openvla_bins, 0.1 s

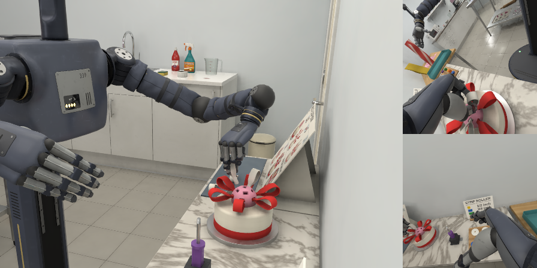R -211 53 586, 42 44 79, 82 19 -54, 96, tips 15 -12 123, 21 106 124, 4 106 125, -13 107 122, -28 104 102. L 85 98 1015, 1 98 18, 77 -12 63, 1, tips 15 -34 124, 16 -56 126, 7 -44 70, -9 -40 62, -21 -40 56. Base. Camera 545, 2 -96 -29

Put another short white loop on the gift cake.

128 128 128 128 128 128 255 128 128 128 128 128 128 128 128 128 128 128 128 128 128 128 128 128 128 128 128 128 0 128 128 128 128 128 128 128 128 128 128 128 128 128 128 128 128 128 128
